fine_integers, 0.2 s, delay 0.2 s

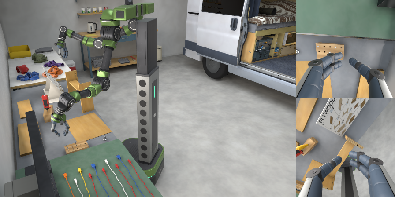R 719 28 444, 0 -5 -100, 3 -100 5, 17, tips 0 -18 145, 12 17 147, -12 17 146. L 173 791 190, -2 1 -100, 66 75 0, 16, tips 0 17 145, 12 -16 147, -12 -16 147. Base. Camera -811 1781 1045, 33 -84 -43, -93 -36 -1
71940,2830,44390,30901,482,23,1730,0,-1776,14530,1152,1664,14665,-1151,1665,14632,17298,79070,19018,-10997,-29171,-98,1560,0,1692,14519,1151,-1590,14656,-1152,-1567,14660,0,0,0

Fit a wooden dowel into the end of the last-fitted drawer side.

71956,2812,44391,30905,482,16,1778,0,-1841,14582,1151,1707,14677,-1151,1615,14626,16841,76944,9665,-10637,-29548,-17,1611,0,1714,14526,1152,-1623,14667,-1152,-1600,14671,1,-4,-3
